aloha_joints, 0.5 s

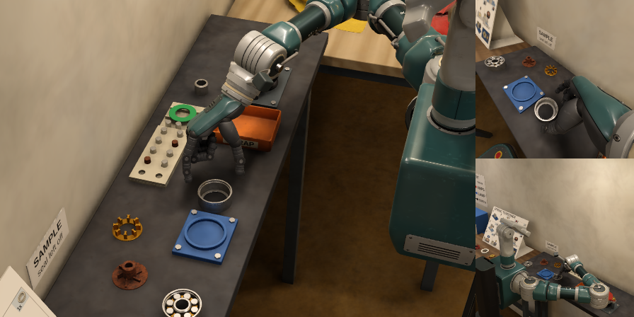R joints 91 58 -90 127 -98 48 -128, 435 -16 58, -22 38 -90, 87 49 -1, 53, tips 15 0 125, 15 93 125, 6 43 74, -10 40 66, -22 39 59. Torso joints 601. Camera 81 957 1025, 22 -71 -67, -95 -31 1
[1.585, 1.009, -1.564, 2.215, -1.710, 0.830, -2.231, 0.55, 0.015, 0.000, 0.125, 0.015, 0.093, 0.125, 0.006, 0.043, 0.074, -0.010, 0.040, 0.066, -0.022, 0.039, 0.059, 0.601]

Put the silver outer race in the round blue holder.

[1.542, 0.984, -1.584, 2.229, -1.805, 0.807, -2.170, 0.55, 0.015, 0.000, 0.125, 0.015, 0.093, 0.125, 0.006, 0.043, 0.074, -0.010, 0.040, 0.066, -0.021, 0.039, 0.059, 0.601]
